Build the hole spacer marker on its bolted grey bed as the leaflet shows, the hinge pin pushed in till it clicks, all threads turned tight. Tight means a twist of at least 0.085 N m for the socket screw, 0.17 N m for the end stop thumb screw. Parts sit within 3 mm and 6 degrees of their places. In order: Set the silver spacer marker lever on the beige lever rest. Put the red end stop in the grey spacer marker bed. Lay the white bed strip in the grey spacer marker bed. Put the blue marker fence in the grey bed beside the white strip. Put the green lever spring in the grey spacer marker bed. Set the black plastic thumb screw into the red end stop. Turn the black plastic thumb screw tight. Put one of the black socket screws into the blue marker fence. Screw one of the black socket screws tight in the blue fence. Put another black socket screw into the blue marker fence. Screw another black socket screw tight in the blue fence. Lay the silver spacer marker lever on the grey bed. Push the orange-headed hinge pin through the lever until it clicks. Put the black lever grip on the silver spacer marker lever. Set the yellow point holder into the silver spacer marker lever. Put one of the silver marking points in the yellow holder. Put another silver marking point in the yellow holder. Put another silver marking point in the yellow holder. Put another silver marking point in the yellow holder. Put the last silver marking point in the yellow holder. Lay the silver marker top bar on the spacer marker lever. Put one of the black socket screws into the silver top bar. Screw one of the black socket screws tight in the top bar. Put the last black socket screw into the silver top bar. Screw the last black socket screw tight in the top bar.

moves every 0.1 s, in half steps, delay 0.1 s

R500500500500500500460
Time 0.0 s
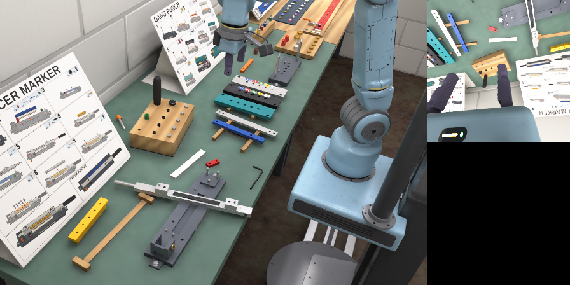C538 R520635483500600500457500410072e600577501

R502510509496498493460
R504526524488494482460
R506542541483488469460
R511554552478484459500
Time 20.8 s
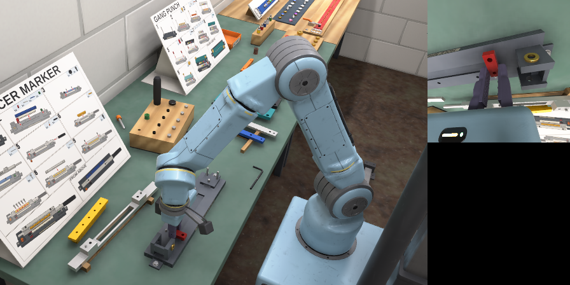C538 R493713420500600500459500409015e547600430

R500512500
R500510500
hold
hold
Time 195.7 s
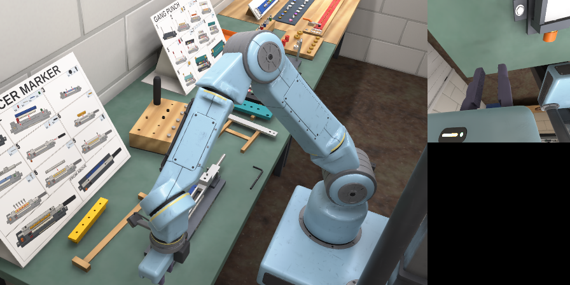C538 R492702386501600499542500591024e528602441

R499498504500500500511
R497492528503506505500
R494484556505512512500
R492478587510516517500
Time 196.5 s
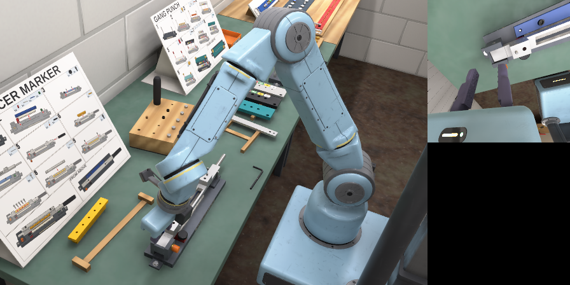C538 R488695413484598511558500582035e542591446

R487480621517522521500
R490482617520522520500
R489482621520522520500
R489486621520522518500
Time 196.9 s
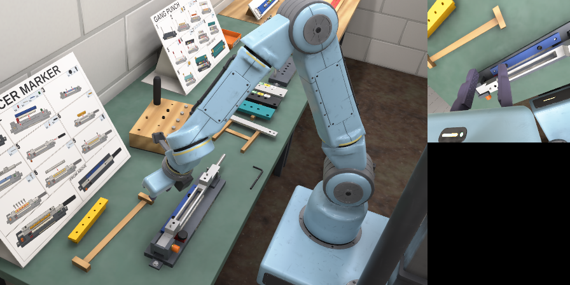C538 R486691440472592527571500571035e552586449

R489486621521522516500
R489488621521522516500
R491488622523520516500
R491490622523520514500
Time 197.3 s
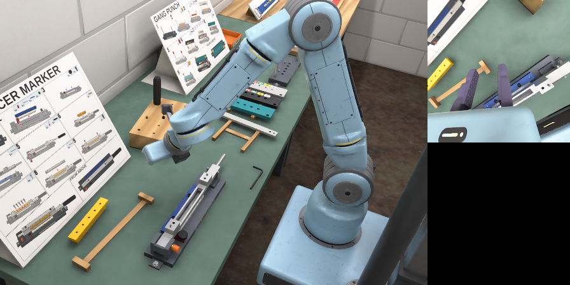C538 R483688467467583545581501558035e554585451

R492490620523522514500
R491492624526522513500
R491492622526522513500
R491492624526522511500e466524535
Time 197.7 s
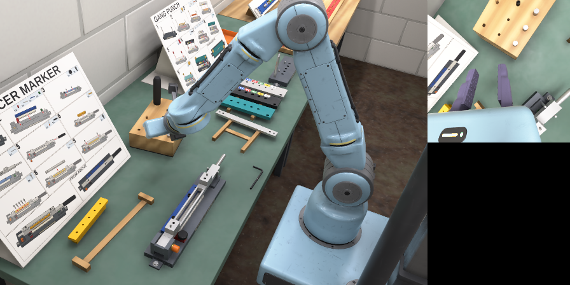C538 R481686493468570564590500544035e551587454

R491494622526522511500
R493494622525522508500
R493496622525520506500
R492498618517512504500
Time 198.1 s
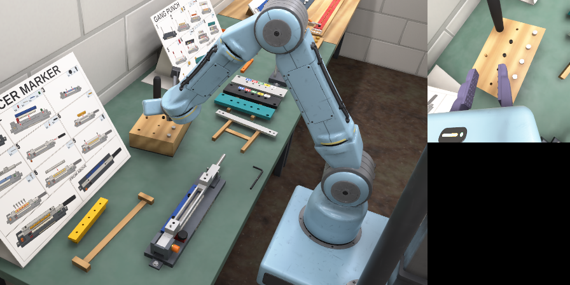C538 R480684521476555580596500529035e543593462

R490498609508504502500
R492498593502502500500
R495500569
R496500538
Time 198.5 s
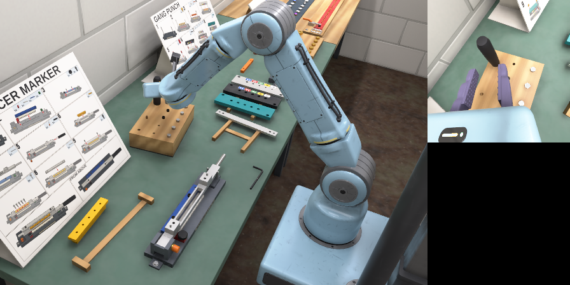C538 R478684543479550584597500524035e538599471

hold
hold
hold
R490508508
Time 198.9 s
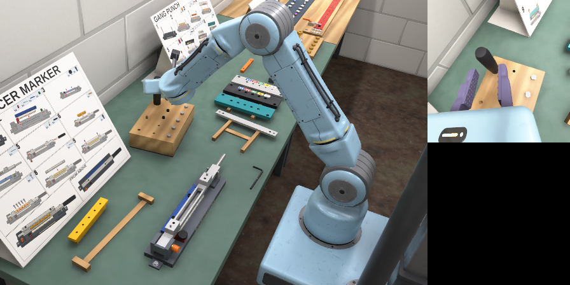C538 R478684546479550584597500525035e538600473

R481514518
R481518524500498500500
R488516524
R492514523
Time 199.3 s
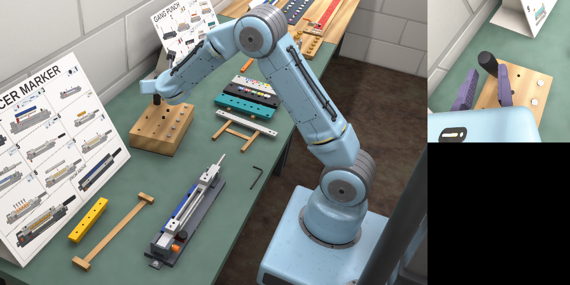C538 R474687549478550584597500525035e535603475

R493512521
R495508513
hold
R498502501
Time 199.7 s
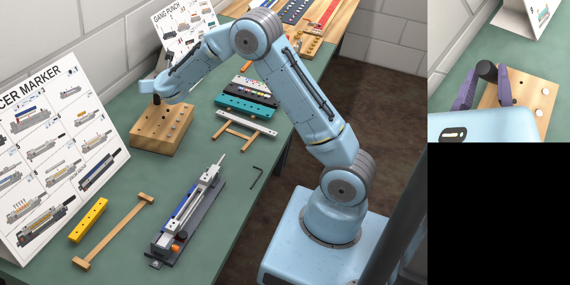C538 R473689553478550584597500525035e533606478

hold
hold
hold
R500500498500500502466
hold
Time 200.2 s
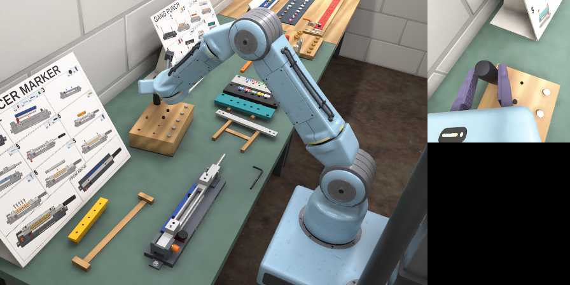C538 R473689553478550584597500526035e533606478

hold
hold
hold
hold
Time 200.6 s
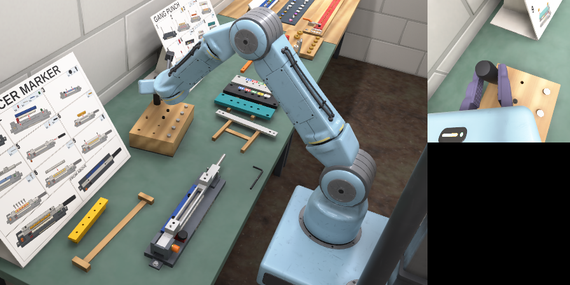C538 R473689553477550584597501526024e533606478

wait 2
R500494500
R500486500
R500476500
R500470500
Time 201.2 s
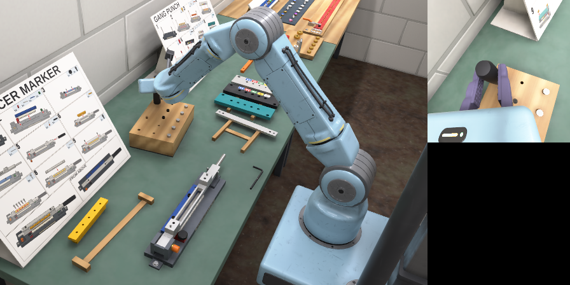C538 R473688553477550584597501526024e534605478

R500466500
R504464499498502500500e521482499
R518464492485508496500e539474508
R533464484471514493500e557468519
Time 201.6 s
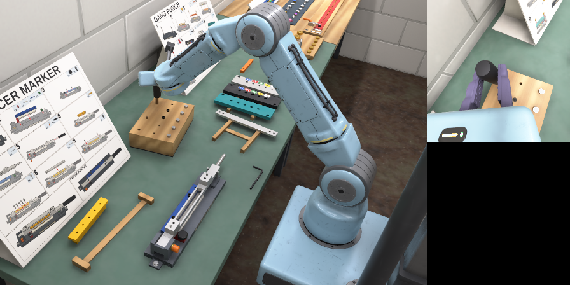C538 R474680552479551583597501524024e540600477

R554486468456518493500e568470532
R574516455446522492500e571474537
R586536446437526494500
R590550441433530497500
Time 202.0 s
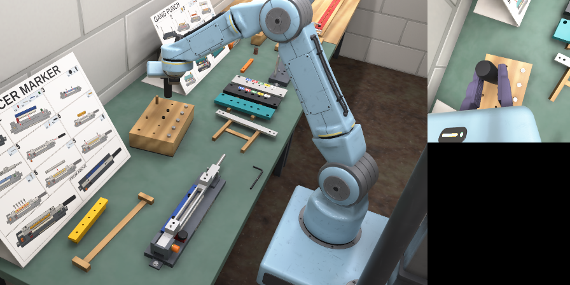C538 R484678547491574567599501512024e550595483

R590558439430530500500
R586558440429530504500
R584558439430530507500
R582560439431530511500
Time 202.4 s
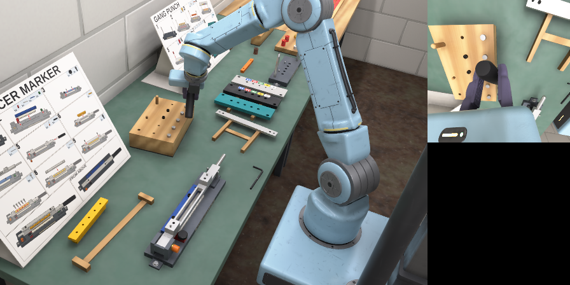C538 R503689534501597524600501490024e563594491

R580560438432530515500
R578556439431530519500
R575552441439526519500e602546578
R573550442454520517500
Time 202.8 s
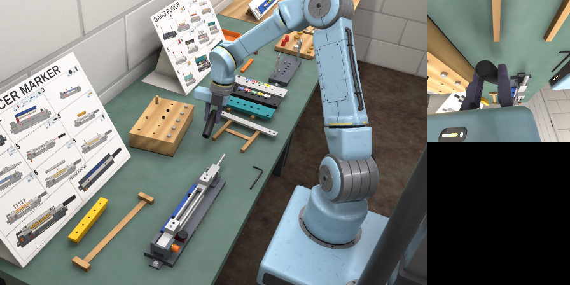C538 R520702521490596474595501468024e580599506

R565542449470514511500
R550528459
R529516475496502501500
R513506489
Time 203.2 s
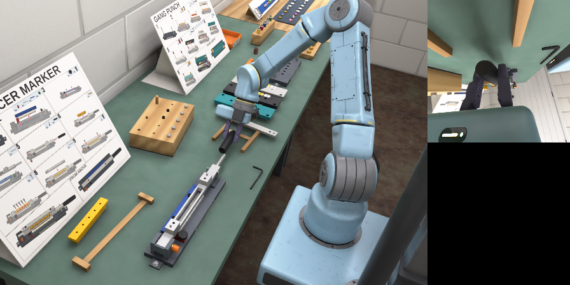C538 R534710511479586454591500458024e596605515

R504502499500500500500
hold
hold
R499500496
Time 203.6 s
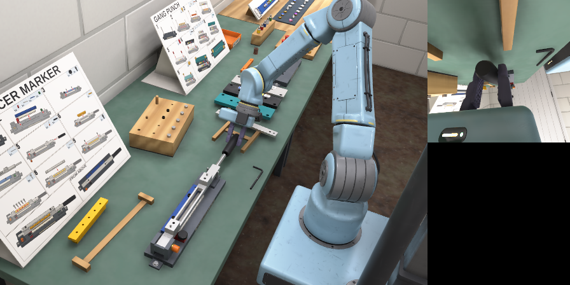C538 R535711509478586454591501458024e597605515

R498500491498500500500
R496500491
R494500490
R492500483
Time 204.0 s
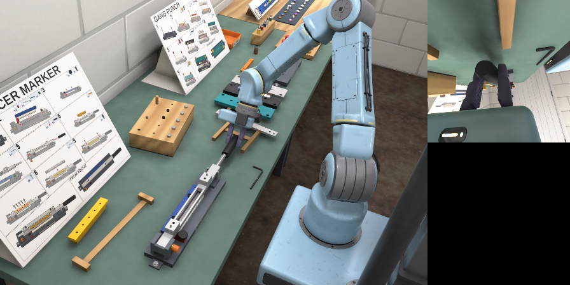C538 R535711508479586454591500458024e596605515

R490500477
R487500472
R486498467
R486498467
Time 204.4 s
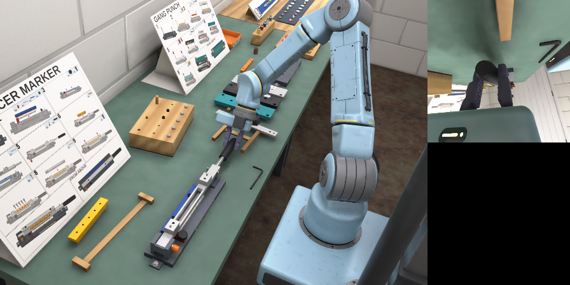C538 R533711503479586454591500458024e594604514

R487500470
R488500474
R490500477
R492500482
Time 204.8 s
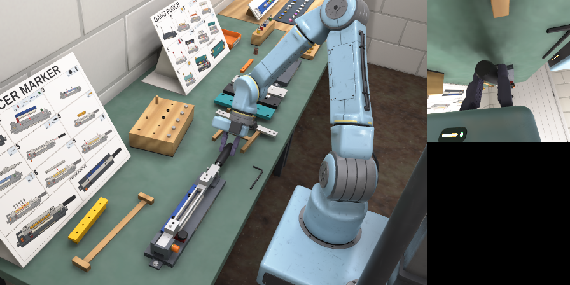C538 R530711497479586454591500458024e591603513

R495500488
R498500493
hold
hold
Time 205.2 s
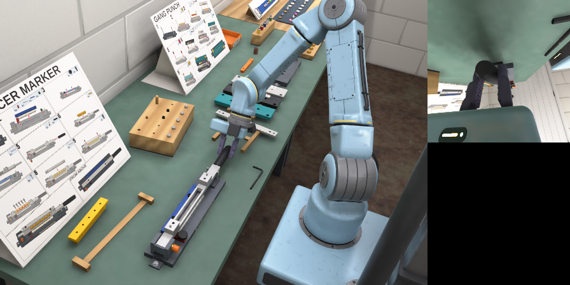C538 R529711494478586454591500458024e590603512

R499500496500500500515
hold
hold
hold
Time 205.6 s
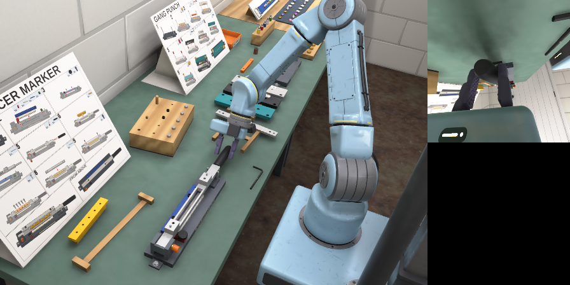C538 R528711493478586454591500458038e590602512

hold
hold
R504500501
R508500500
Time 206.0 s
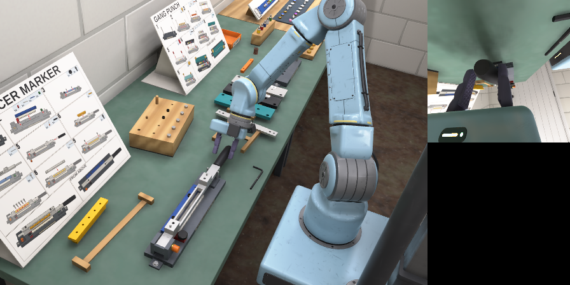C538 R529711494478586454591500458039e590603512

R509494498
R505486497
R502476499
R500466500
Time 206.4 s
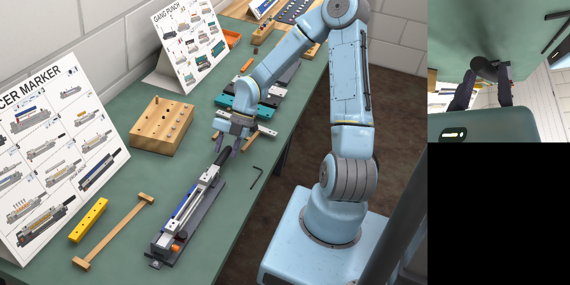C538 R530709493478586454591500458039e591601511

R486462492502500499500
R461462475507498498500
R434472458510498494500
R417480446512498493500
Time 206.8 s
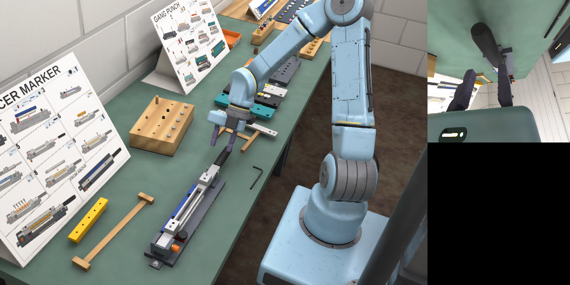C538 R524701490480588457591500458039e590596504

R410490440514498493500
R412496440516498494500
R412500442516498494500
R414502443514498495500
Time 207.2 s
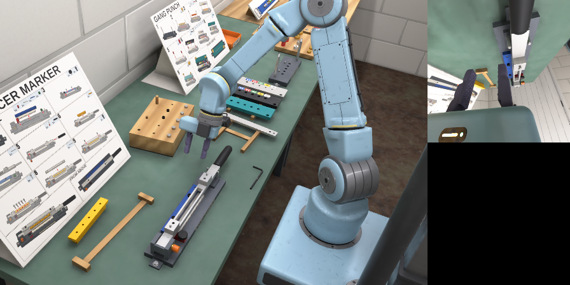C538 R505699476485593466592500460039e572592494

R418504442514498495500
R414506441516498494500
R412506440516498494500
R409508437516498494500
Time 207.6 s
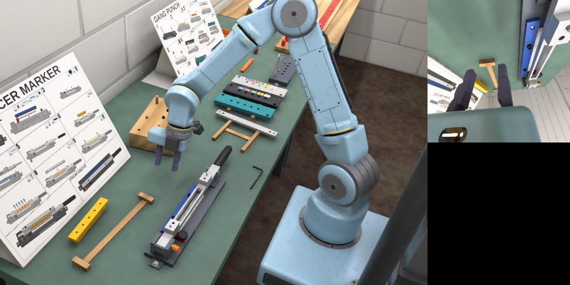C538 R487700463490597477592500461039e553594482

R405510434516498494500
R405508434516498494500
R407508435516498494500
R407508437516498494500
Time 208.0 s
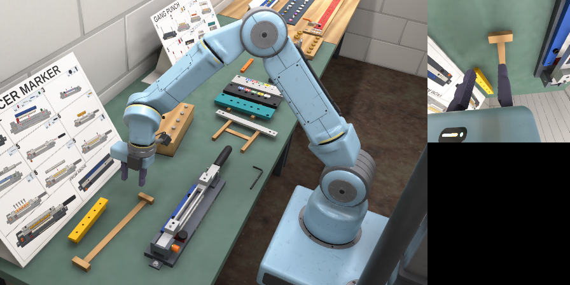C538 R466702449495599488593500462039e535600469

R412506440516496496500
R428504450513498497500
R449502464509500498500
R473500483504500499500
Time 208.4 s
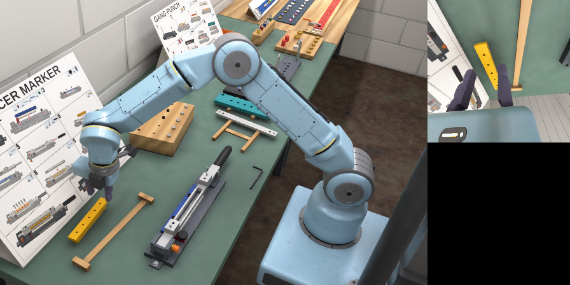C538 R449703436499600499593500464039e520611455

hold
hold
hold
hold
R500500500
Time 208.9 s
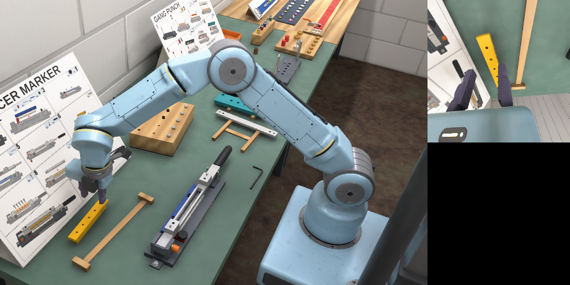C538 R447703435499600500593501464039e518613452

hold
R500500502
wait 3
R492512483500500500492
R484524467
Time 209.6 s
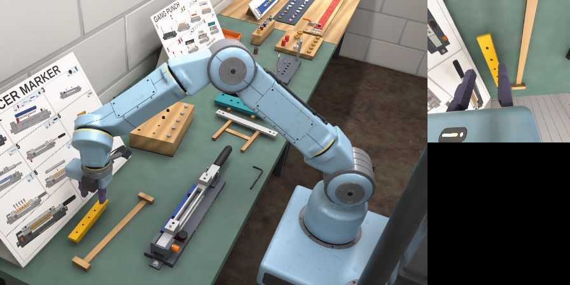C538 R447703435499600500593501464039e518613452

R482536464
R486538476
R491534487
R495526495
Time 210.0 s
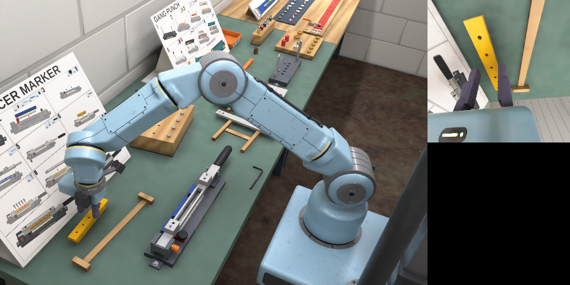C538 R444711429500600500593500464031e513619449

R498514500
R500508502
hold
hold
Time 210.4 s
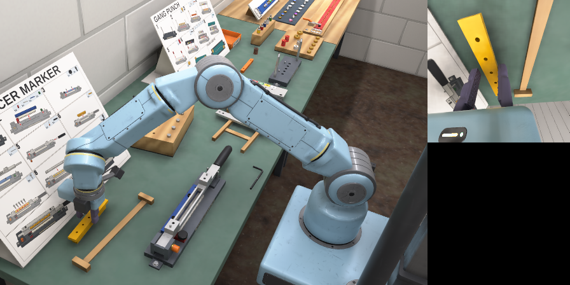C538 R443714429499600500593501464031e512621448

hold
R498500500500500500469
hold
hold
hold
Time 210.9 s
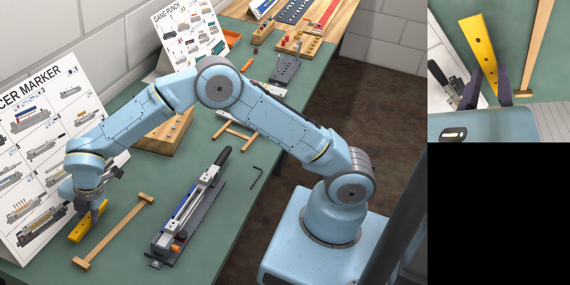C538 R443714429499600500593501464022e512621448

hold
hold
hold
hold
R500490500
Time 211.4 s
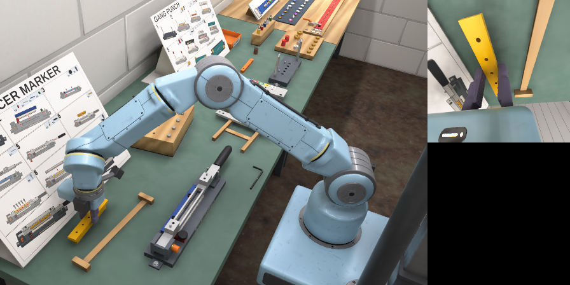C538 R443714429499600500593501464022e512621448

R504478501
R522462504
R546452508
R569446512500502500500
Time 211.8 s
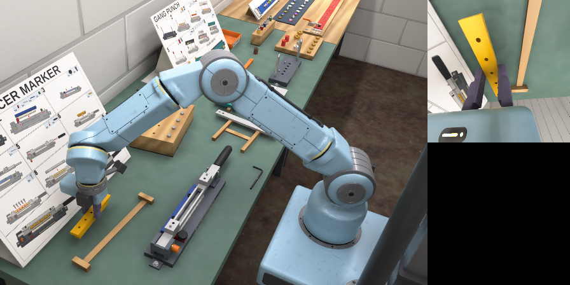C538 R446708429499600500593501464022e514618449

R585450516
R593456518500504498500
R599462517
R601470518500502500500
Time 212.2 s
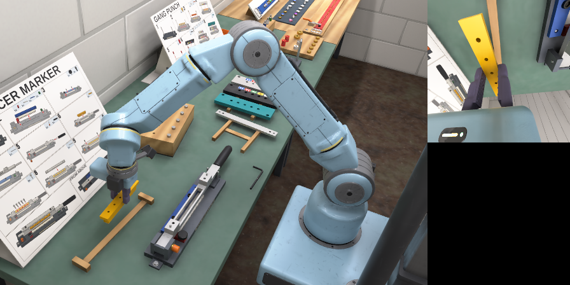C538 R465697433499600500592501462022e528602452

R603476518500504500500
R603482518
R603492518500502498500
R601506518
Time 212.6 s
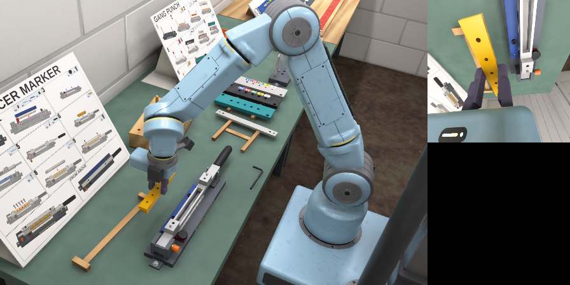C538 R487693437499600500592501460022e545589453

R589518517498502500500
R561530512
R533534507
R510524501
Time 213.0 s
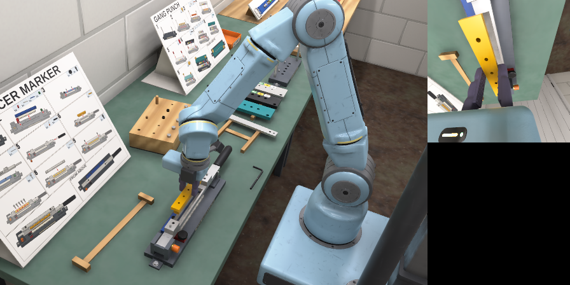C538 R504698440499600499591500459022e556584453

hold
hold
hold
R501504502511500507500
R504508501519500513500
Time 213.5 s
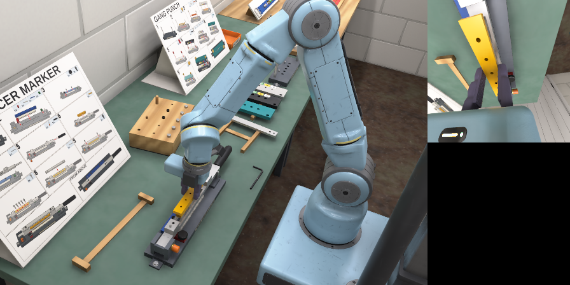C538 R504700440499600499591500459022e554585453

R504506499515500512500
R502504500
R500502500500500500500
R501502496497500495500
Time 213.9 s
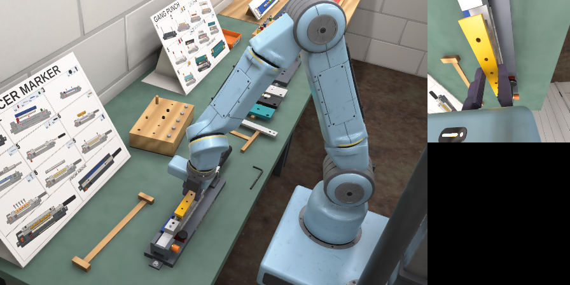C538 R505701441492599509591511459022e555584447

R497502495496500493500
R495502495494500490500
R497502497492500492500
R498504501487500495500
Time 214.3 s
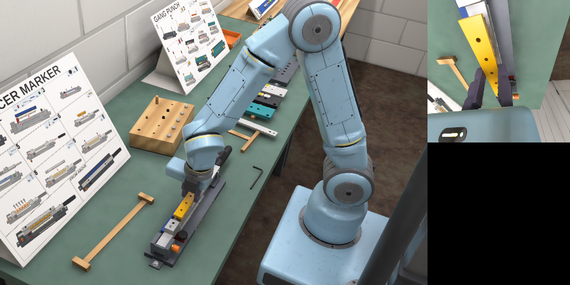C538 R504702440497600506591505459022e553585449

R499506504490500498500
R500508502
R502512500
R502518500
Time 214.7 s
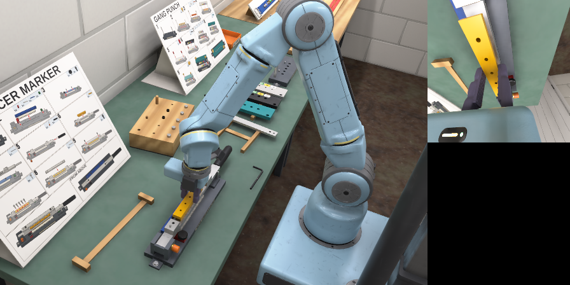C538 R504703440500600500591500459022e551586453

R500522500500500500500
R500518502
hold
hold
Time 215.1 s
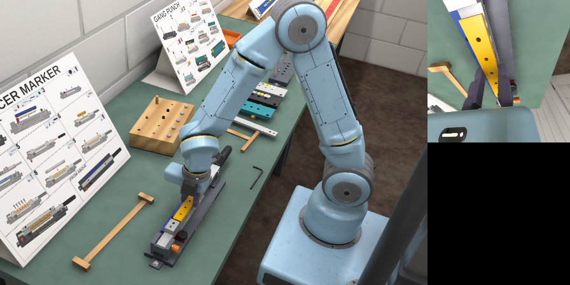C538 R504707440499600500591500458022e548588453

hold
R500500500500500500510
R500500500500500500507
hold
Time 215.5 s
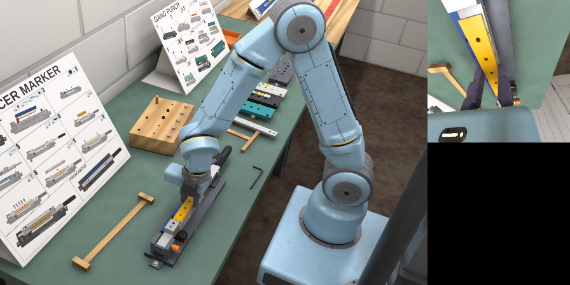C538 R504707440499600500591500458027e548588453

hold
hold
R502498499
R502494499
R502486499
